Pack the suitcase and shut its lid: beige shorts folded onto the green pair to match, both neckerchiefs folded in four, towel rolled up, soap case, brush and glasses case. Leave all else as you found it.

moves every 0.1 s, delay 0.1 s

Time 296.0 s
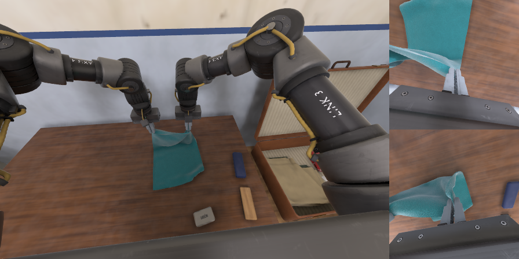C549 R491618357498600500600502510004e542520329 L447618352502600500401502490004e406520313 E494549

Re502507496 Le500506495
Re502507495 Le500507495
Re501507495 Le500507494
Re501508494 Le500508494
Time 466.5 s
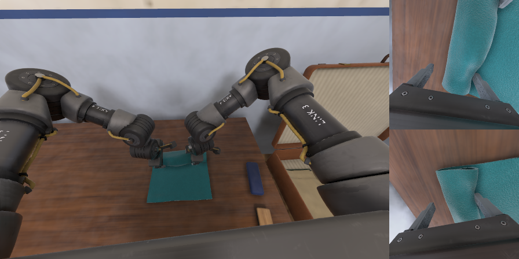C549 R497642336486592536510538408094e549539334 L460642332506592539510538408094e405544317 E494549

R499500511 L499501511e497498498
R499501509 L499500509
R500500507e501497500 L499500507
Re499495500
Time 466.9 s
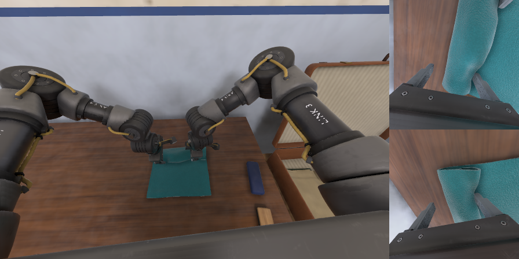C549 R496640340486592536510538408094e551538335 L459640336506592538509538408094e404542317 E494549

hold
R499501499499500500500
hold
hold
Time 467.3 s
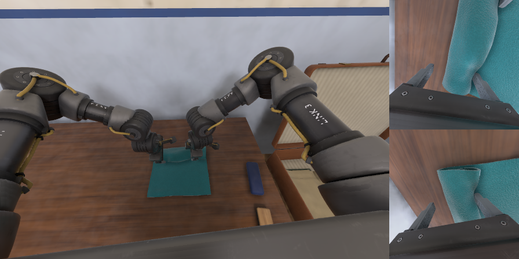C549 R496642341486592536510537408094e550538335 L459642337506592539510538408094e404543317 E494549

hold
R501499494 L501498494
R502498487500500500492 L501497487499500500492
R502495479499500499500 L502495479498500500500
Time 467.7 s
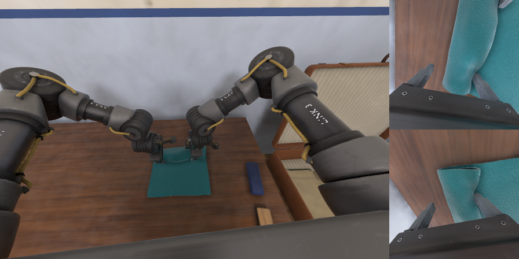C549 R496641340486592535510537408094e550538335 L459642337506592539510538408094e404543317 E494549

R502493474497501499485 L501493475496500500485
R502490471494502498500 L499491472494501501500
R502489470492502497493 L498490471492501502493
R501490470491502496500 L497490471491501502500
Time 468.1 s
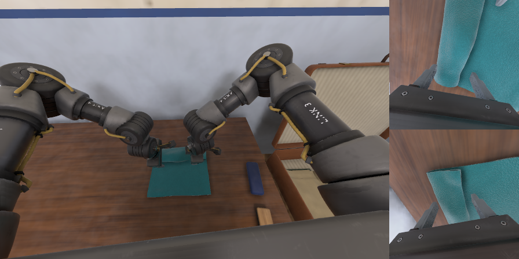C549 R497639331488594532509533406079e547536334 L459639327506594534509533406079e405540317 E494549

R502492469491502496492 L497491472491500502492
R502495469492502497500e488491496 L496495471491501502500
R502498468492502497492e487495496 L497498470491501502492
R502501467492502497500 L498500469491501502500
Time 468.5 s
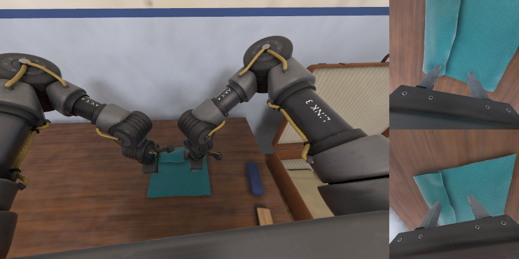C549 R498635318493598521508521403064e543532332 L458636315504597522507522403064e407536317 E494549

R503502465492502497492 L499501468492501502492e510497503
R503502466492501497500 L499502469492502502500e511498503
R503502468492501497496 L499503471492501502496
R502505472492501498500 L500506473492501502500
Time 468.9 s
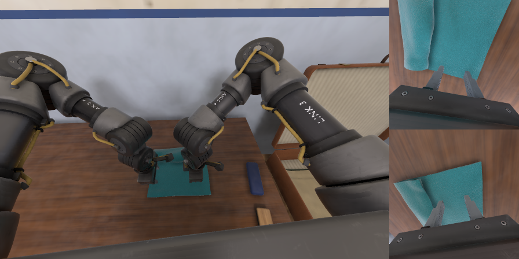C549 R499637305497599511506511401048e538533331 L457637303502599511505511401048e410535318 E494549

R502509477493501498500 L500509477493501501500
R501513484495501499500 L500513484495501501500
R501514489497501500500 L500514489496500500500
R500509494498500500500 L500509495
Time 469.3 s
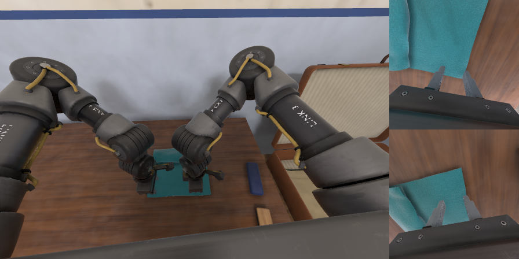C549 R500640295500600501505501400044e536538331 L457640293500600502504502400044e413540319 E494549

hold
L500500500
hold
hold
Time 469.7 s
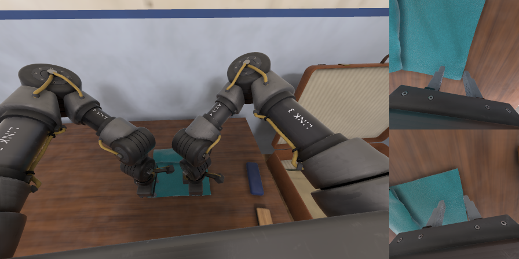C549 R500642294500600500505500400044e535540331 L457642292500600500504500400044e412542319 E494549

R501503500 L501502500
R502505500 L503505500
R504509501 L504509500
R505510501 L505511499
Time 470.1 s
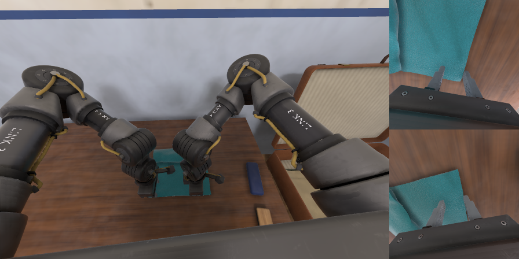C549 R501644294500600500505500400044e536541332 L458644292500600500504500400044e413543320 E494549

R505511501 L505511499500499500500
R505511500500499500500 L505511500
R504510500 L503509500
R503507501500500500495 L502507500500500500495
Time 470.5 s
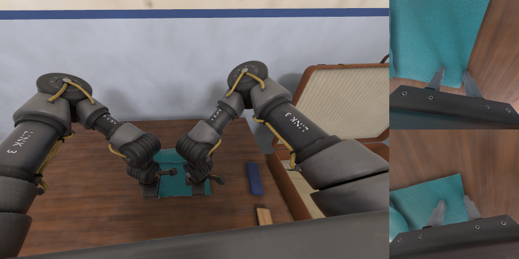C549 R503648294500600499506499400044e537546332 L460648292500600500505500400044e415548320 E494549

L501504501
R501502503500500500490 L501502502500500500490
R500502503 L501502503
R500501504500500500495 L500502503500500500495
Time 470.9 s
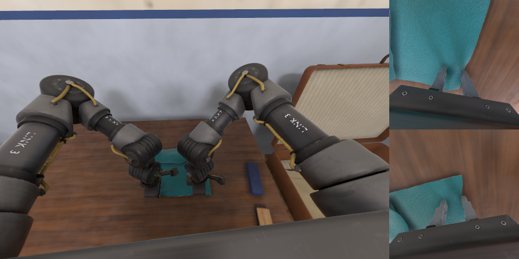C549 R503649295500600499505499400034e538547333 L460649293500600500505500400034e415550321 E494549

R499501504 L500502503
R499502504500500500495 L499502503500500500495
R499502504 L499502504
R500501504500500500495 L499502504500500500495
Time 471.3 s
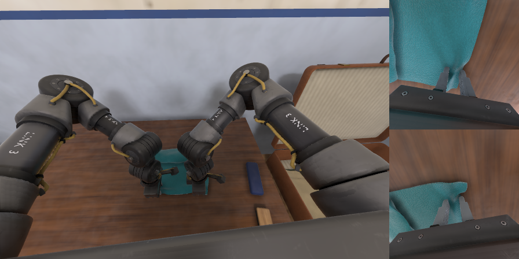C549 R503649296500600500506500400024e539547333 L460649294500600500505500400025e415549320 E494549

R500501504 L499502505
R500502503500500500495 L499502504500500500495
R499502504 L499502504
R499501504500500500495 L499502504500500500495
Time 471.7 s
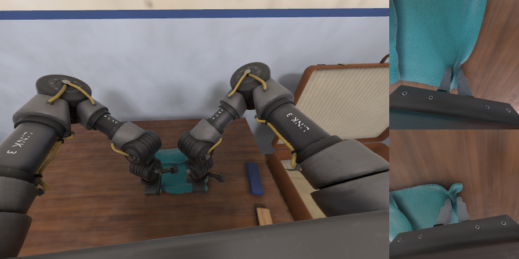C549 R503649297500600500506500400015e539547333 L460649295500600500505500400015e414549320 E494549

R499501504 L499502504
R500501504500500500495 L499502504500500500495
R500501504500500500495e498497499 L499502504500500500495
R500501503 L499501504
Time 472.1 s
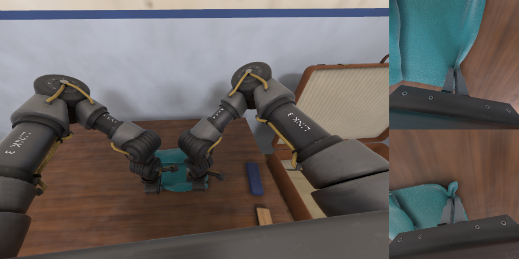C549 R503649298500600500506500400005e540547333 L460649296500600500505500400005e413549320 E494549

R500500503
R500499503 L499500503
R500499503500500500490 L499500502500500501490
L499499502
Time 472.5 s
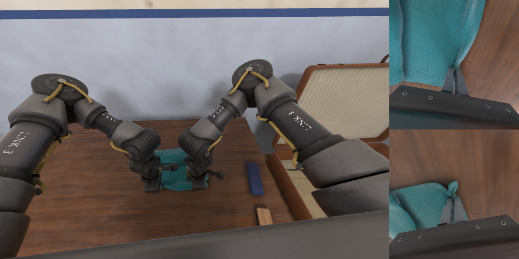C549 R502648299500600500506500400004e540545333 L460649297500600500505500400004e413548320 E494549

R500499501
R500499500
hold
hold
Re503506501
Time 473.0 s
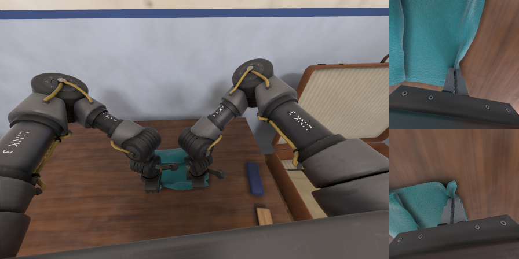C549 R502648299500600500506500400004e540545333 L460648297500600500505500400004e413548320 E494549

Re509518504
Re514528503
Re514532502
R500498500e509525500 L500498501
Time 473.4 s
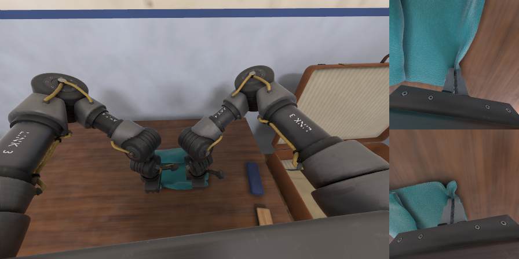C549 R502648299500600500506500400004e544551334 L460648297500600500505500400004e413548320 E494549

R500495501501500499500e501506500 L500495502501499500500
R500489503502500500500e496484500 L499489503502499500500
R500484505503500500500e493471500 L499484504503500500500
R500481507503500500500e495469499 L499481506503500500500
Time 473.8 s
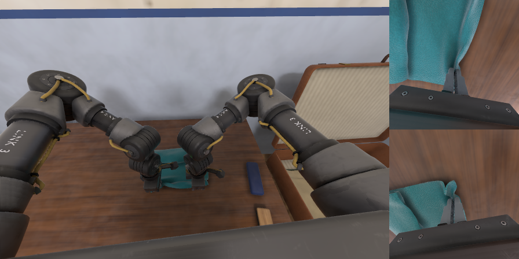C549 R502646300500600501506501400004e545553334 L460646298500600501506501400004e413545319 E494549

R500481508502499500500e497473498 L499480509503500500500
R500482509502499500500e499475498 L499482509502500500500
R499482511502500500500e499474497 L499482510502499500500
R499483512502500500500 L499483510502499501500
